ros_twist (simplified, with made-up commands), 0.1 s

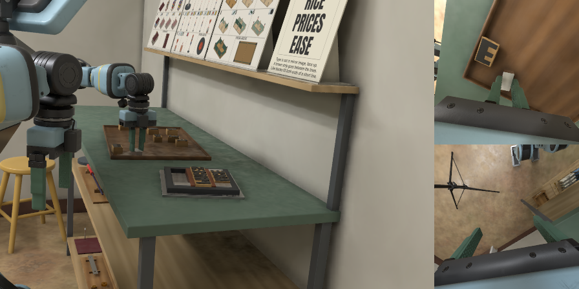R 380 -305 118, 0 0 -100, 0 100 0, 110. L 379 433 31, 0 1 -100, 80 59 1, 21. Base. Camera 686 -1119 410, -3 98 -22, 100 5 8

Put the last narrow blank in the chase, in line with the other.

right_twist: {linear: {x: 0.000, y: 0.000, z: 0.000}, angular: {x: 0.00, y: 0.00, z: 0.00}}
right_gripper: {position: 0.110}
left_twist: {linear: {x: 0.004, y: -0.003, z: 0.091}, angular: {x: 0.00, y: 0.01, z: 0.04}}
left_gripper: {position: 0.000}
cmd_vel: {linear: {x: 0.000, y: 0.000}, angular: {z: 0.00}}
